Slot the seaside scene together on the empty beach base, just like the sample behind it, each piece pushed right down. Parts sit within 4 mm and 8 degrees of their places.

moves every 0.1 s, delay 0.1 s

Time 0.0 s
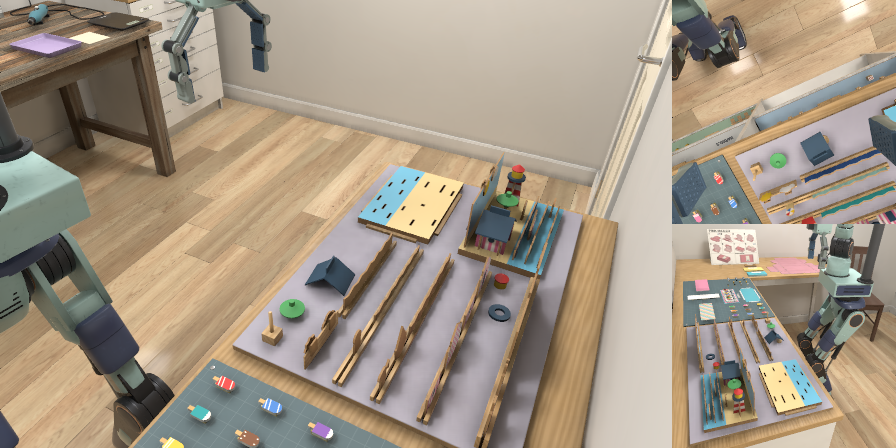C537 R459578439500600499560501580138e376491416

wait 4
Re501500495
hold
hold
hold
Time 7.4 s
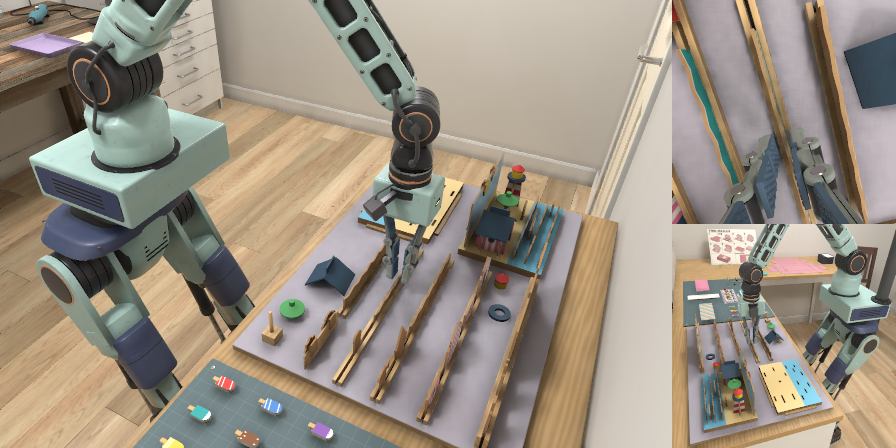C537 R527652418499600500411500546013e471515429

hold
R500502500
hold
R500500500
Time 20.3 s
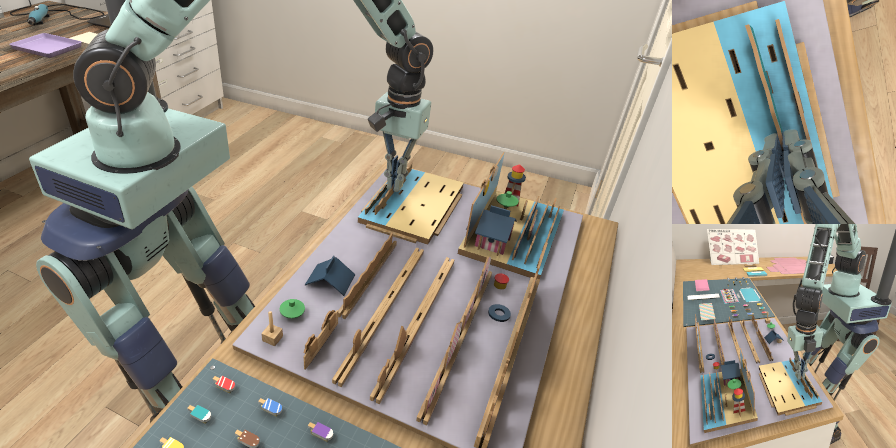C537 R532651488498600500411499546002e478517465

R500506500
hold
R500501500
hold
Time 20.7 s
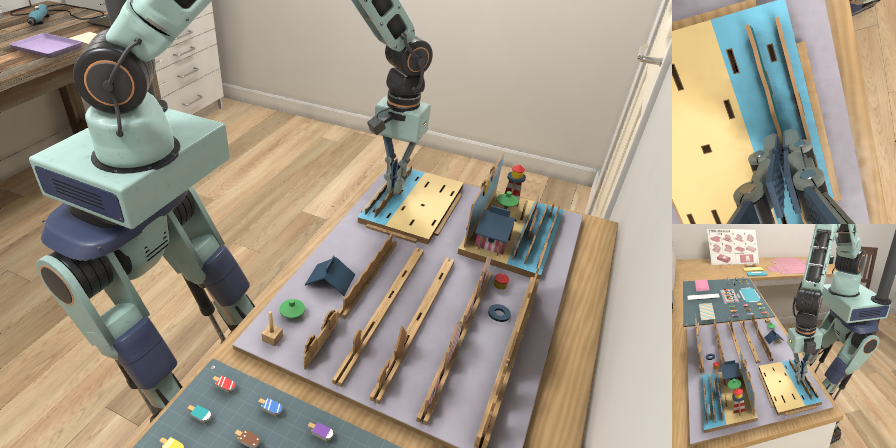C537 R532652488498600500411499546002e479518465

hold
R500501500500500500510
R500501500500500500507
hold
hold
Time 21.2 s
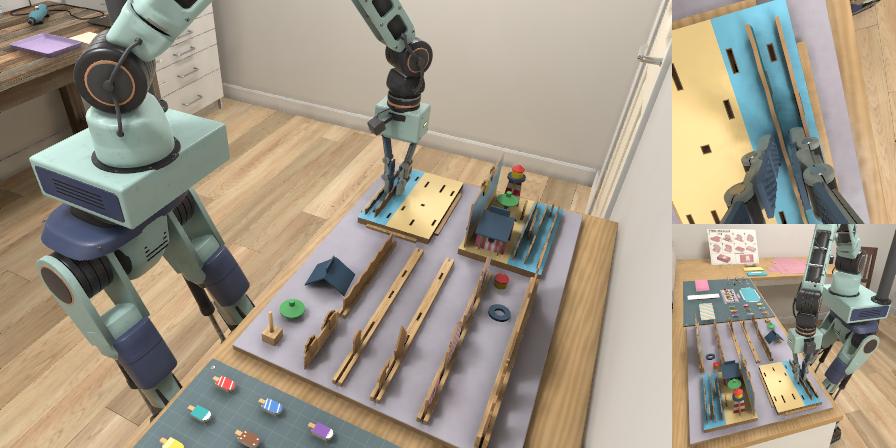C537 R532653488498600500411499546013e479518465

R500496500
R500489500
R500483497
R499481492
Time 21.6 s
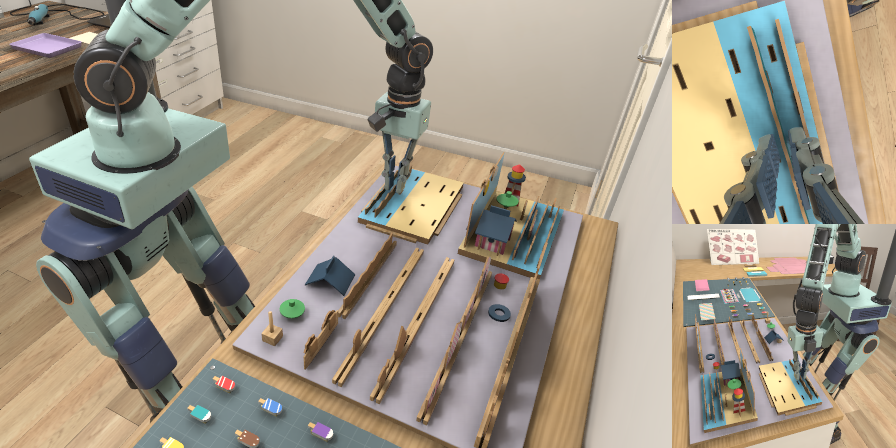C537 R532650488498600500411499546013e478517465

R496483481
R492486466
R490489454
R489492449
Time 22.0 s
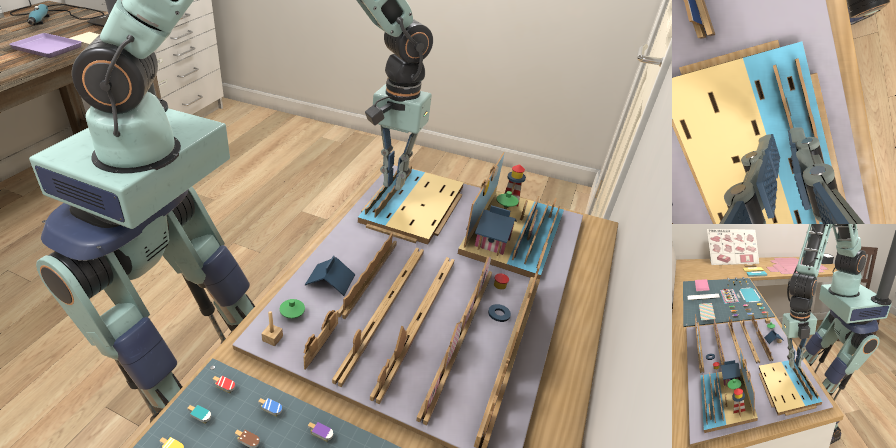C537 R529643477499600500411499546013e473511459

R488494448500500500500
R488495447
R489496448
R489497447
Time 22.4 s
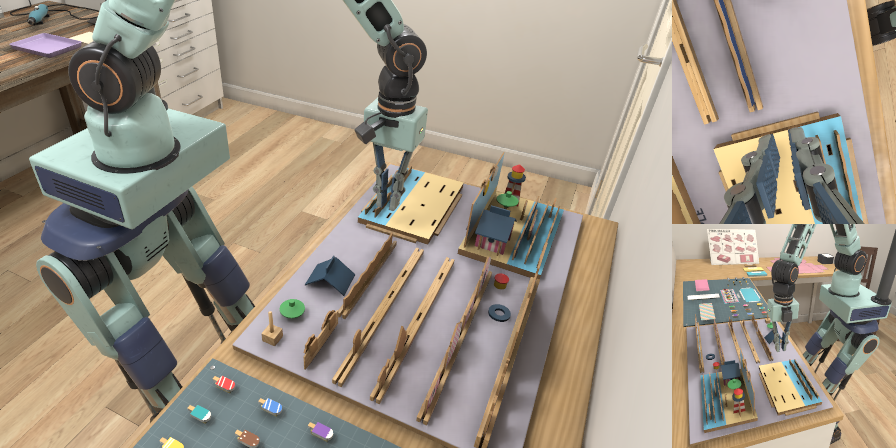C537 R524640455499600500411499546013e466506448

R488497447
R488498447
R488498448
R489498447499500500500
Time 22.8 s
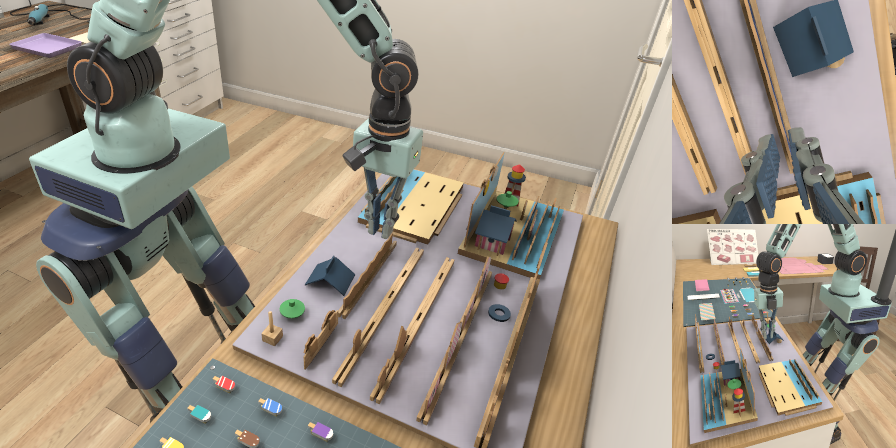C537 R519639432499600500411499546013e461505438

R489499447
R489499447
R488500447
R488501448e495504481
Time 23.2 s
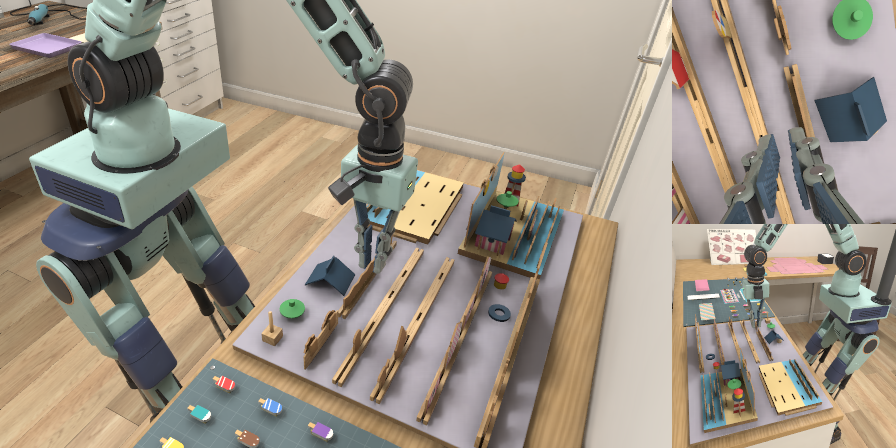C537 R514638409499600500411499546013e457505428

R489503449e496506481
R489505451499500499500e497508479
R491509460
R495512475
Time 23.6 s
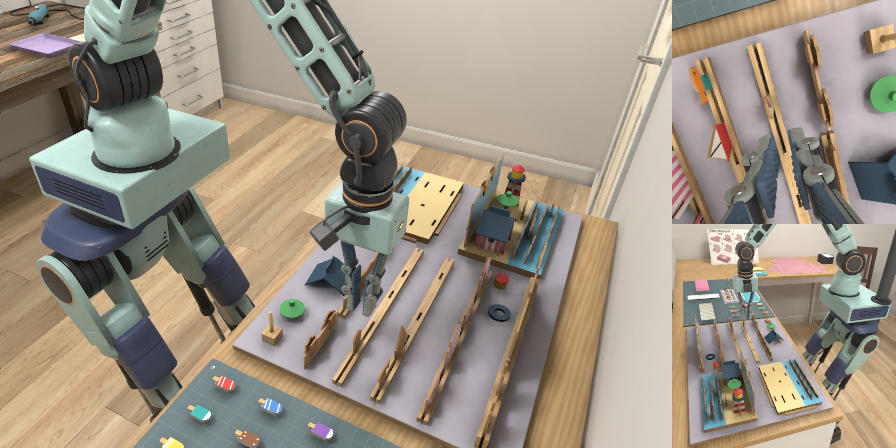C537 R509640387499600500411499546013e455508419

R497515488
R499516496
R500516499
R500513501
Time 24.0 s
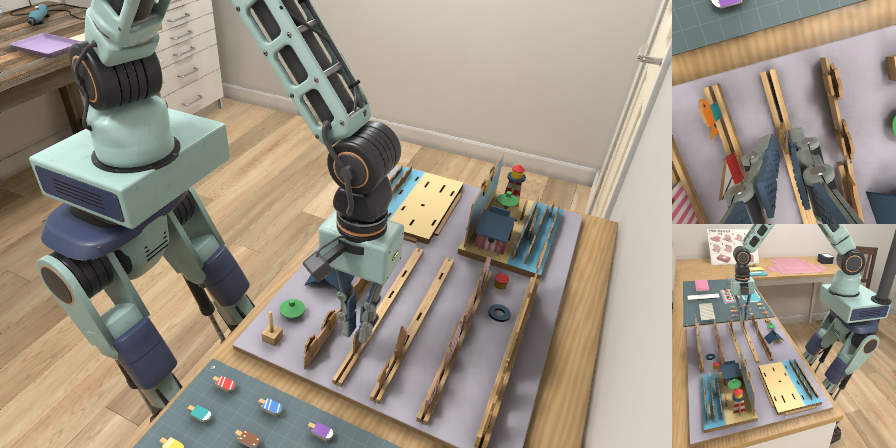C537 R508647382500600500411500546013e457512413

R500509501
hold
hold
hold
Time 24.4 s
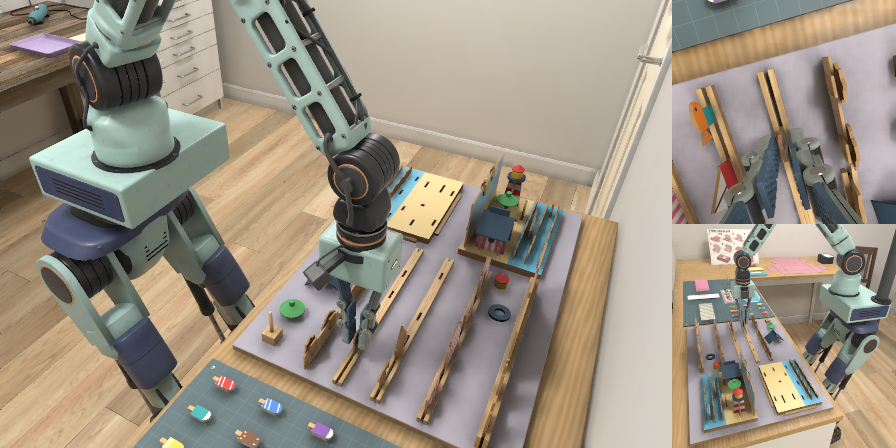C537 R508650382500600500411500546013e459514412

R500500500500500500487
hold
hold
hold
hold
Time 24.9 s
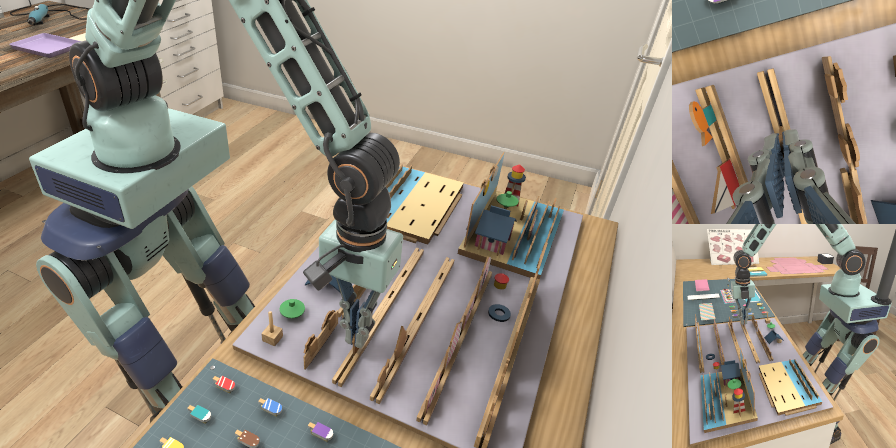C537 R508650382500600500411500546002e459514412

hold
R500497500
R500490500
R501486502
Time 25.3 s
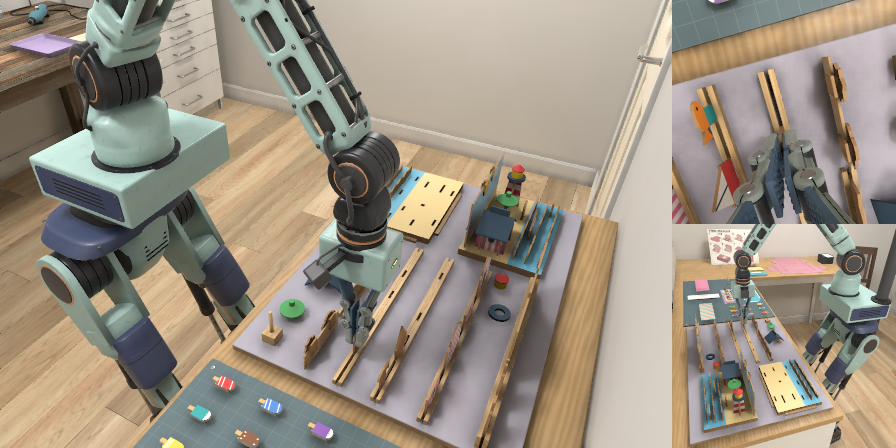C537 R508649382500600500411500546002e458513413

R501486504
R504489512
R507491522
R510492533
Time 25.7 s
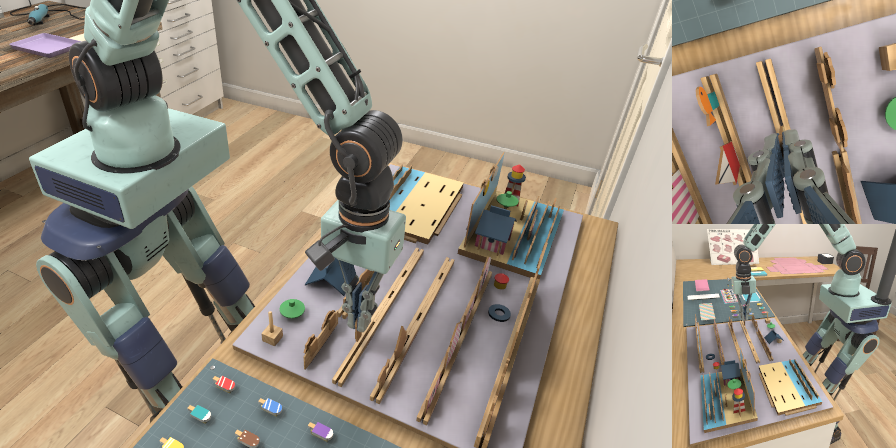C537 R509643386500600500411500546002e456510415

R512493542
R514493547
R514494550
R515494551
